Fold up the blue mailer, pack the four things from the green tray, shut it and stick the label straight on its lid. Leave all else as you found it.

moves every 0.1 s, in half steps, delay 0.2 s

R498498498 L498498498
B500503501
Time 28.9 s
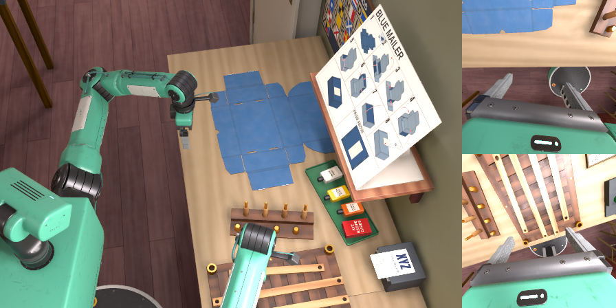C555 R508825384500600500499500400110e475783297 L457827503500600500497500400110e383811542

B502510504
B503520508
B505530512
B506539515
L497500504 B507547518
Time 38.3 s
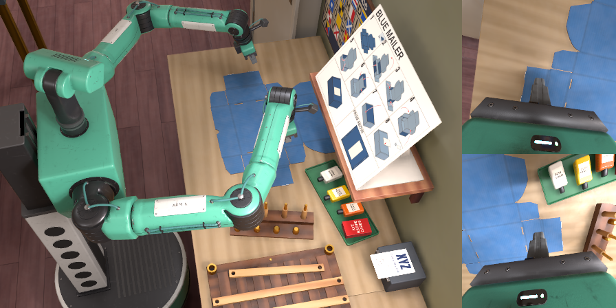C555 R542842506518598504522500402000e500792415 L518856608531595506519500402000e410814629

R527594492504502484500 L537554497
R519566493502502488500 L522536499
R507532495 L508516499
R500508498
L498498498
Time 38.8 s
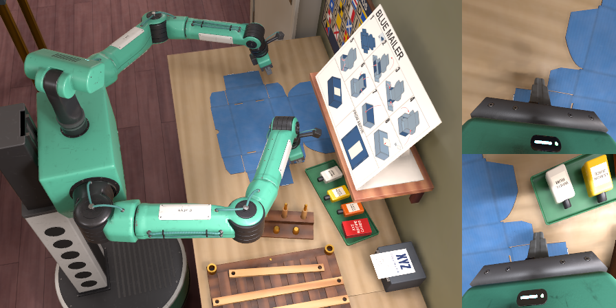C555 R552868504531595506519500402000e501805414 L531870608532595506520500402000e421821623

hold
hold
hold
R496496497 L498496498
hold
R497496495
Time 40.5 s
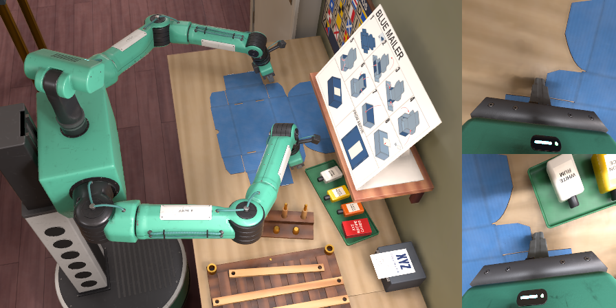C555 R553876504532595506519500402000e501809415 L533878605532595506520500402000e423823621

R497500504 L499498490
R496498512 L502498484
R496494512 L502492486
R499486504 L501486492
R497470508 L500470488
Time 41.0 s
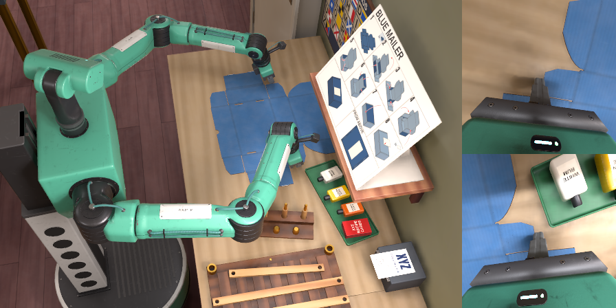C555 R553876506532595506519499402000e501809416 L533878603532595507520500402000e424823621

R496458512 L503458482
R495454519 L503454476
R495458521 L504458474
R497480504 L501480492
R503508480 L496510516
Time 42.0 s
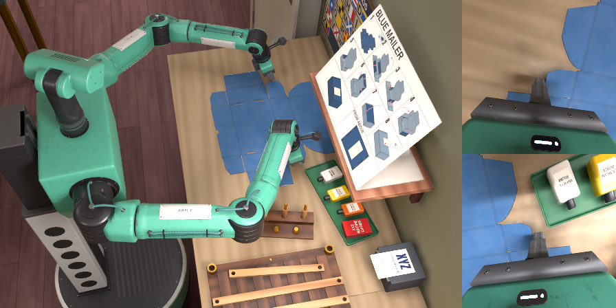C555 R553873505532594506519500402000e501807415 L533874605532595506520500402000e424822621

R496492514 L502500488
R496476514 L499496492
R493466517502500500500
R493462523510500501500 L499498494
R492466529516500502500
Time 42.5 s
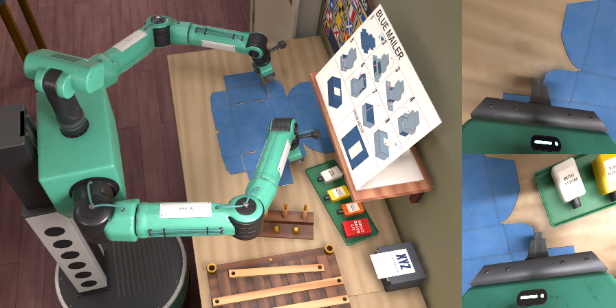C555 R553872507532594506519499402000e501807417 L533876603532595507520500402000e424823621

R491468537519500505500
R489472547519498505500
R485486558518498503500
R485496562516500502500
R484506564514500502500
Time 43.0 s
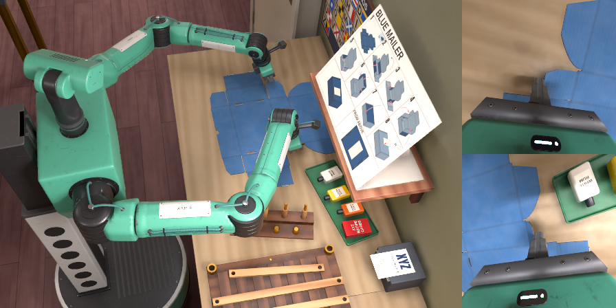C555 R551863517529594519519514403000e501806419 L533876603532595507520500402000e424823621

R487518561514500502500
R488532551510500501500
R490544541508500501500
R492542525
R495536509
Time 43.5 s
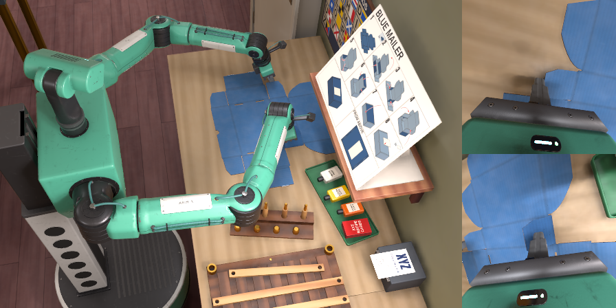C555 R547869534527592529519525405000e500811429 L533876603532595506520500402000e424823621

R496518501 L499492494
R496508497 L499486492
L502478486
L503468482498502500500e513484496
L504464474492502499500
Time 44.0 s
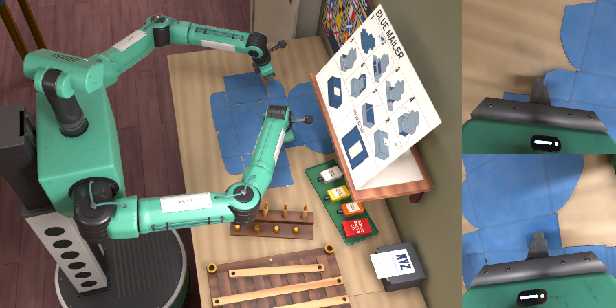C555 R547874536528591531519526405000e499815432 L533875602532594507520500402000e424823621

L505464468484500496500
L508468459482500495500
L509472451482500497500
L511484437482500497500
L514494431484500496500
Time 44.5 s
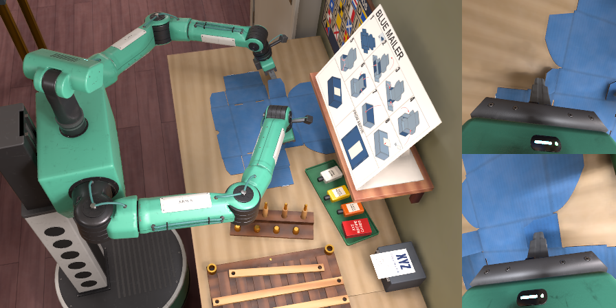C555 R547874536528591531519526405000e499815432 L535865595534594497519490402000e425820621

L514508431486500496500
L512520435488500498500
L510534443490500499500e517520482
L509544455e514520484
L504544472498500500500e510520487
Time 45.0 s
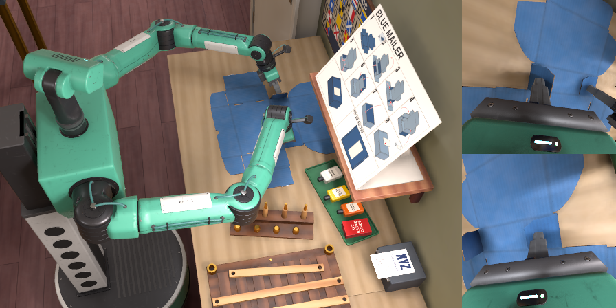C555 R547874536528591531519526405000e499815432 L538868578536592484519476405000e429824617

L500538486
L499520496
hold
L498508498500500500500
hold
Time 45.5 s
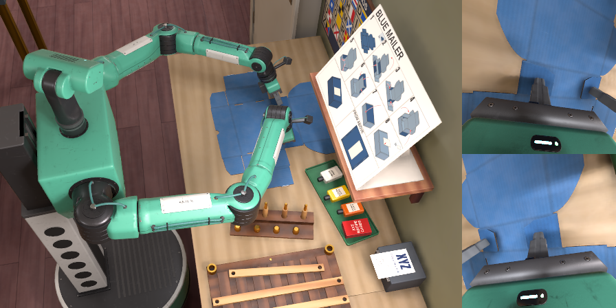C555 R547874536528591531519526405000e499815432 L539875573537591483519474405000e431828615

R499504496498500502500 L498502500500500502500
R500476486495500507500 L497474510501502508500
R503442468490498513500 L490440527504502515500
R500424431487498516500 L473422559507502521500
R485432399485496520500 L446432581508504525500
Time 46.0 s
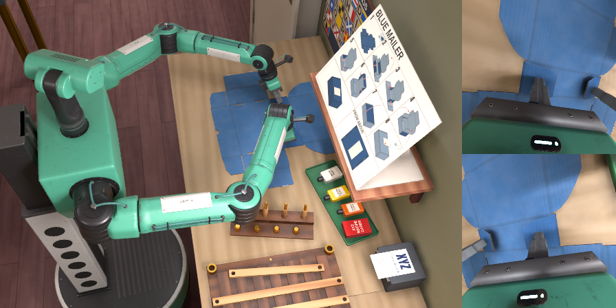C555 R547871535524593528518524405000e499814432 L539872575533593483519475405000e432827615

R448462389483496522500 L410462576508504527500e465466531
R408494400480496523500 L379494553508504527500e441484542
R385514416480496523500 L364514533508502527500e431498542
R378526425480498523500 L360526520508502529500e430500538
R375534431482498524500 L361532510508504529500e433502533
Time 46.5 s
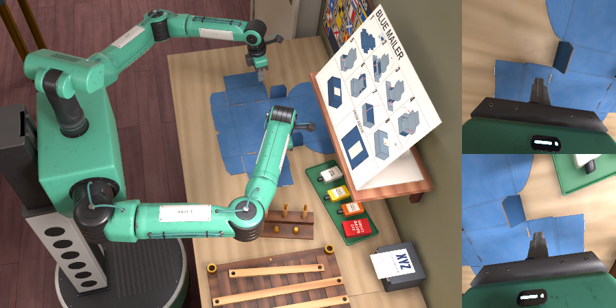C555 R534861510506599514518513402000e501806415 L517862592510599489521488403000e424817622

R378534438482496524500 L366534505506504527500e437502527
R392528448485496522500e497510477 L384530503506502525500
R415522459487498516500 L411522503505502519500
R453514475493500509500 L450512499503502510500
L482504497
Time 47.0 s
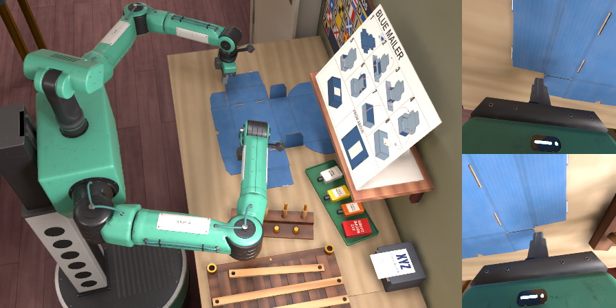C555 R503869494486599499519502402000e500808402 L483870596486599496520499402000e404817631

R496500497
hold
hold
hold
R496518499 L499516492
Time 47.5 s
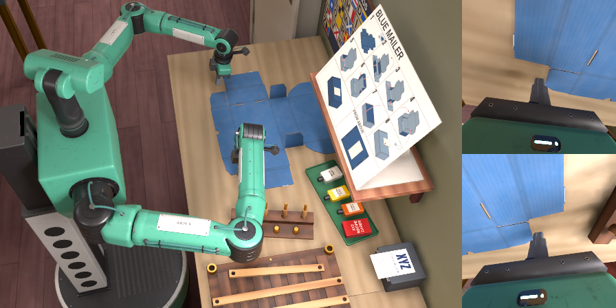C555 R500870493483599497519500402000e500809401 L479871596483599497519500402000e401818632

R495536503 L498532488
R497536504 L499534490
R497524504 L499524492
R496512501
L499502496
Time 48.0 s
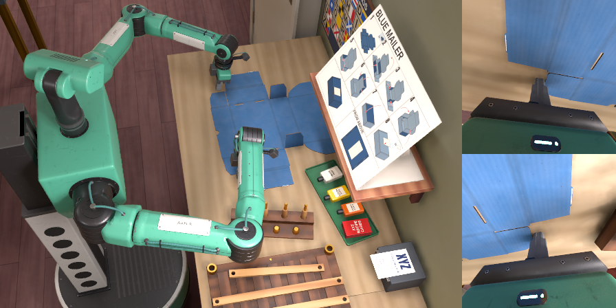C555 R499877494483599497519500402000e500812402 L479878594483599497519500402000e401820632

hold
hold
R497502508 L499500490
R494498513 L502498484
R496494512 L502494486
R497486506 L499486490
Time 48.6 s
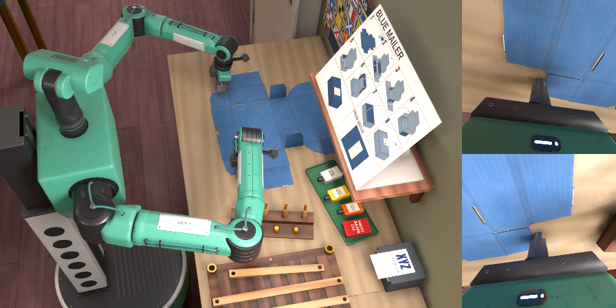C555 R499877494484599496519499402000e500813403 L479878593483599497519500402000e402820632

R497470508 L500470486
R496458514 L501458480
R495454521 L504454472
R495458523 L504458472
R497482506 L501482490
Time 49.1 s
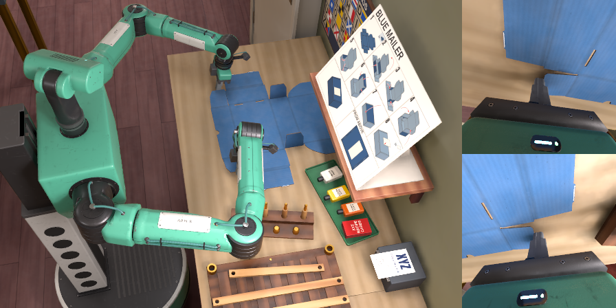C555 R499872496483599495519499402000e500810405 L479873592483599498519501402000e403819632

R501512482 L496510514
R504530472 L495530523
R502536476 L493536517e490504503
R499532490 L495530505
R498520502 L499520496
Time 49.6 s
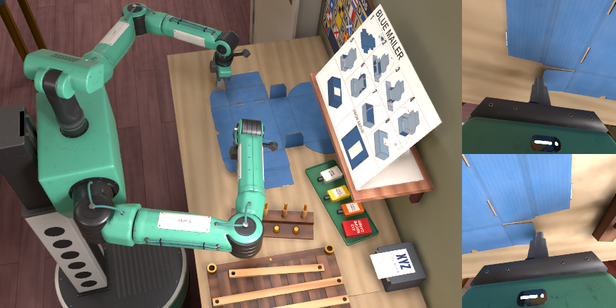C555 R499870495483599496519500402000e500810404 L479871593483599497519500402000e403819632

R496506512 L501512490
R496492516 L502502488
R496478514
R495468518502500500500 L499496492
R495464523510500501500
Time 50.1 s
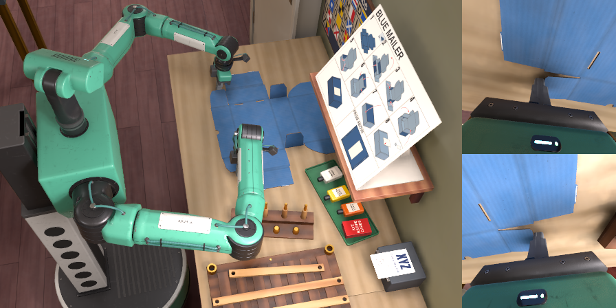C555 R499875496483599496519499402000e500812405 L479877593483599497519500402000e402820632

R494466529516500502500
R491468537520500503500
R489472547520500503500
R487486559518500503500
R486494565516502502500
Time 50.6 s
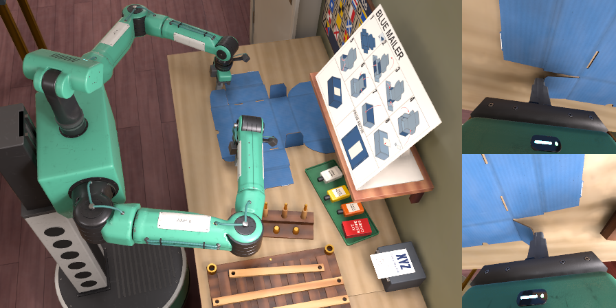C555 R497865502481598505520508402000e500810406 L479877593483599497519501402000e403820632

R484508564516502502500
R485520558516500502500
R488532551512500502500e498522538
R490542541e497526536
R492542525e496526526
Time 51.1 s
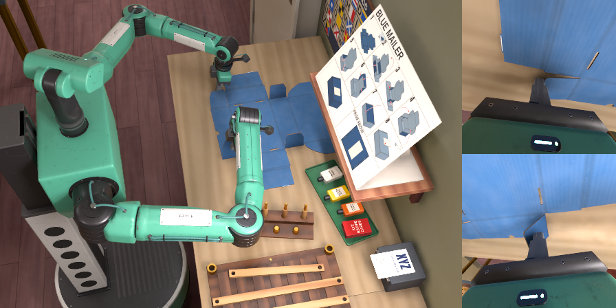C555 R494866519479596519519523405000e500815415 L479877592483599497519500402000e403820632

R496536512502500500500
R498520502 L499494494
L499488490
L502478486
L503468480498500500500
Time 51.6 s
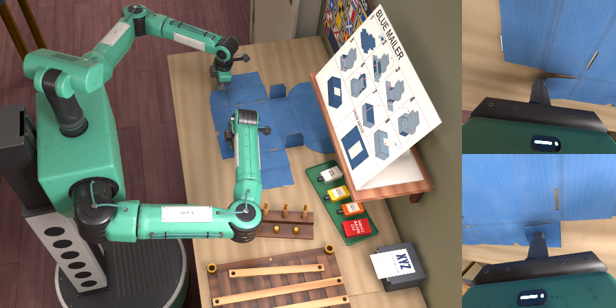C555 R493875526478595522519526405000e500819420 L479876592483599497519500402000e403820632

L504464474492500499500
L507466469484500498500
L508468461482500497500
L509472451482500495500
L513484439482500495500
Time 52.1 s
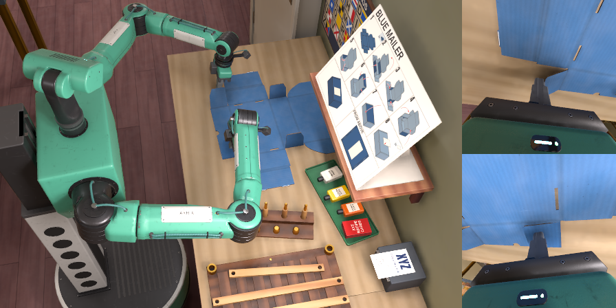C555 R493875526478595522519526405000e500819420 L480868588484598492519495402000e404818631

L514494433484500498500
L512506431486500498500e528508488
L512520435486500496500
L510534445490500497500
L509544455494500499500
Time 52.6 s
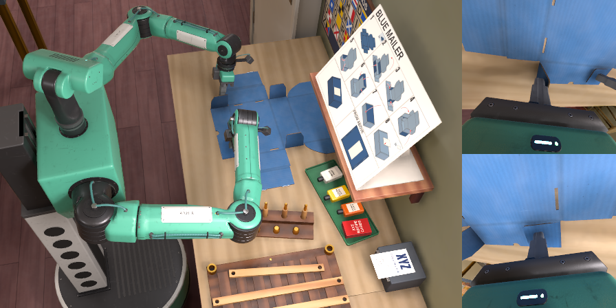C555 R493875526478595522519526405000e500819420 L483866572486596477519480404000e409820629

L504544472
L502538486
L501522494
hold
hold
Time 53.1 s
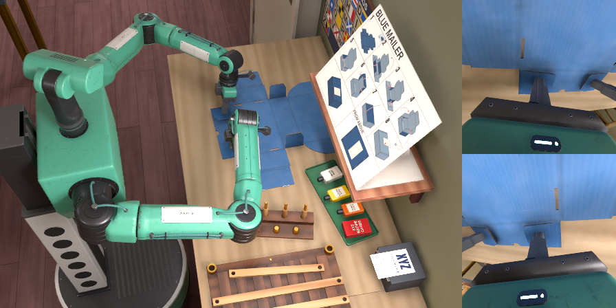C555 R493875526478595522519526405000e500819420 L485876562488595472518474405000e412825627

R502476488496500497500 L497486504504498499500
R506444473493500493500 L496462514508498497500
R523424441490502488500 L488436539511500494500
R542428419488502488500 L477428559515500492500
R581456443486500488500 L447446555517498492500
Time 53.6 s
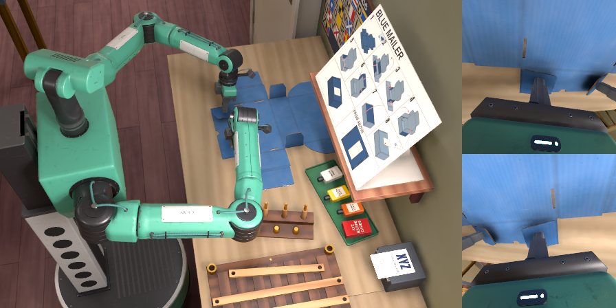C555 R494870523481596519519523405000e500815419 L485873564489596475519477405000e412824627

R617488489486500486540 L424476537519498495500
R622516534484502486540 L429508514519498495500
R609532554486502486540 L451526489517498492500
R567554540488500488540 L483532475515500494500e511506496
R528566516491500491540 L506526473515500496500e534504491
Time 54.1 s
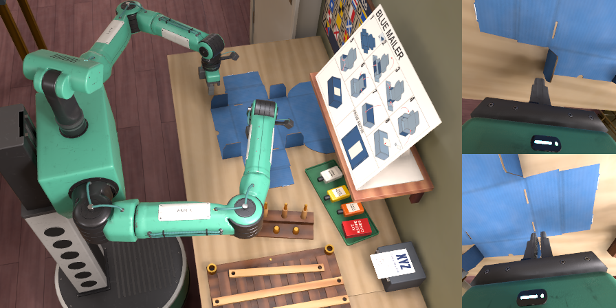C555 R517861516493600507520508402019e501806420 L471863575496599490519491402000e397817634

R506546501497500493540 L509514479e527506492
R500516498499500496530 L501502490502500498500
L498498498
R496498501
hold
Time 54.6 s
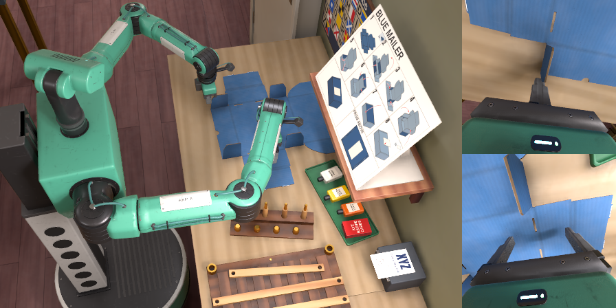C555 R527872521500600500520500402110e499809432 L470869570500600500519500402000e400818632

hold
L501498496
hold
hold
R500508498
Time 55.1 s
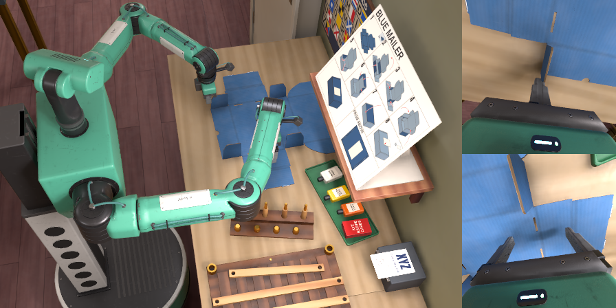C555 R527872521500600500520500402110e499809432 L470869570500600500519500402000e400818632

R502520498
R502522498
R500520498 L500498498
R498520498 L501496496502498500500
R498528498 L503494492
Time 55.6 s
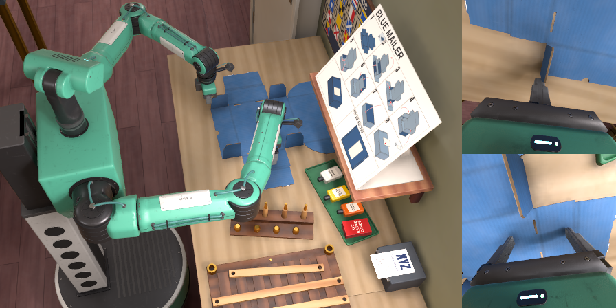C555 R527876522500600500520500402110e499811433 L470869570500600500519500402000e400818632

R498530498 L509492495
L514486500
L524480503
L532474505
L538472506
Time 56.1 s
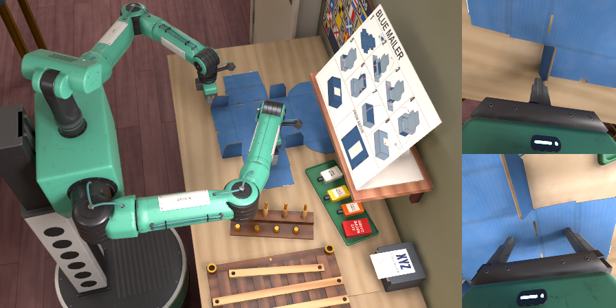C555 R527876522501600500520500402110e499812433 L472867570500600500520500402000e403818632

L541472508
L545476509
L549482507
L551488510
L553494510
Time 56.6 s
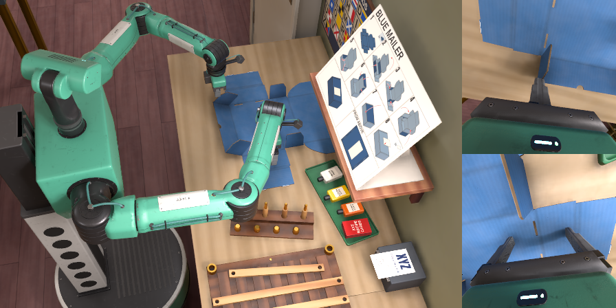C555 R527876522501600500520500402110e499812433 L480859571499600500520500402000e409816630

L553504510
L553512510
L549516509e526502486
L543520508e526500486
L536522505
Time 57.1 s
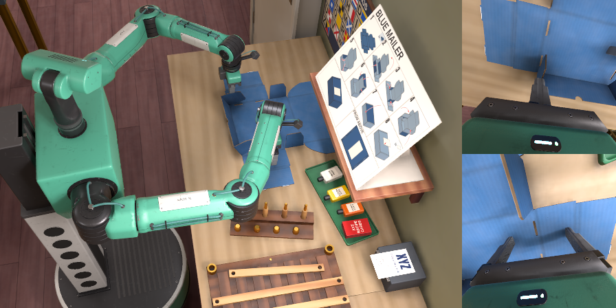C555 R527876522501600500520500402110e499812433 L494858574500600500520501402000e418816625

R498530498500498498500 L526518504
R498528498502500486500e501498490 L514512502498500500500
R498526498506500473500e503492476 L506508501
R498526498507498465500
R498526498507498465500
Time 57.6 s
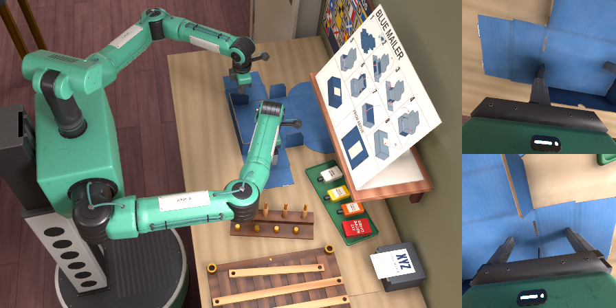C555 R527876522505600501520500402110e499811432 L502861575500600500520500402000e423817623

R498526498507498467500
R498526498507498467500
R498526500507498469500
R498526500506498475500 L502502500
R498528500504498486500 L502482500
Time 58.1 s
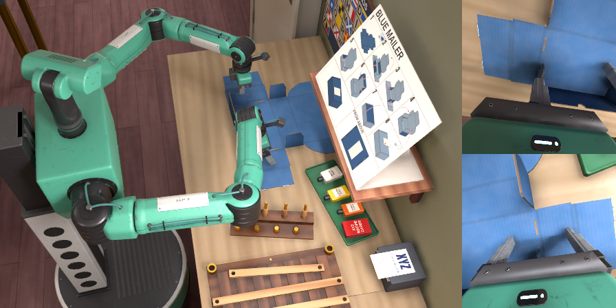C555 R527876522539592507520499402110e500806427 L502861575500600500520500402000e423817623

L504458501
R498528498502498500500 L526444504
L555448510
L581472516
L594496518
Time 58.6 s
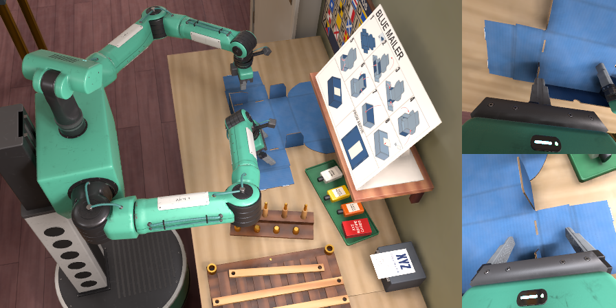C555 R527875522551586510520499402110e500805426 L505854576500600500520500402000e425814622

L600506521e564488447
L600506521e568484439
L602506521e571486428
L600510519
L590520517
